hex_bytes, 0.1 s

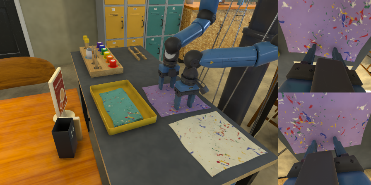R 168 496 836, 0 100 0, -95 0 -32, 56. L 224 496 670, 0 100 0, 95 0 32, 56. Base. Camera 509, 3 54 84, 100 -5 0

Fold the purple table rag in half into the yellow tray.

80080180C80080080066E80080080E80080080066F800800800
